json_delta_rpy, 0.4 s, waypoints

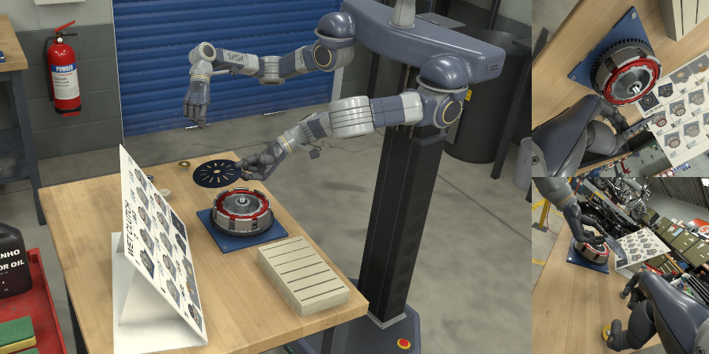R 485 -310 138, 14 21 -97, 55 80 26, 29, tips 16 17 107, 16 78 108, 6 43 74, -10 40 66, -21 39 60. L 514 -50 146, 97 -17 17, -17 3 99, 0, tips 15 -39 123, 23 -51 124, 9 -51 124, -10 -43 56, -22 -42 51. Base. Camera 1232 1084 950, -49 -69 -53, -83 55 5

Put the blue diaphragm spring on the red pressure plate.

{"right": {"position": {"x": -0.2, "y": 0.0, "z": -0.4}, "thumb": {"thumb_x": 0.0, "thumb_y": -0.3, "thumb_z": 0.4}, "index": {"index_x": 0.0, "index_y": 0.2, "index_z": 0.0}, "middle": {"middle_x": 0.0, "middle_y": 0.1, "middle_z": -0.6}, "ring": {"ring_x": -0.1, "ring_y": 0.5, "ring_z": -0.5}, "little": {"little_x": 0.2, "little_y": 0.0, "little_z": 0.0}}, "left": {"position": {"x": -35.8, "y": 60.2, "z": -6.9}, "rotation": {"roll": 0.1, "pitch": -0.2, "yaw": 0.3}, "thumb": {"thumb_x": 2.8, "thumb_y": -24.0, "thumb_z": -11.3}, "index": {"index_x": -1.7, "index_y": 7.3, "index_z": -3.1}, "middle": {"middle_x": -3.1, "middle_y": 11.1, "middle_z": -5.9}, "ring": {"ring_x": -0.4, "ring_y": 0.5, "ring_z": 0.5}, "little": {"little_x": 0.4, "little_y": 0.0, "little_z": 0.0}}, "base": {"forward": 0.1, "left": 0.1, "turn_left": 0.0}}
